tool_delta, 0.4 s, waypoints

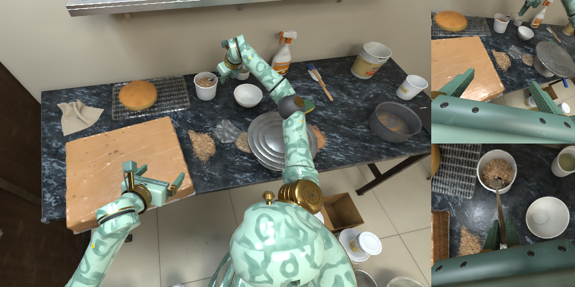R 53 686 781, -19 94 27, 80 -1 60, 12. L -146 604 279, 24 58 78, 97 -7 -24, 110. Camera 1779, 2 84 54, 100 -2 0

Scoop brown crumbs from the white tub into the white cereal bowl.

R496505520500500499488 L500500500500500500500
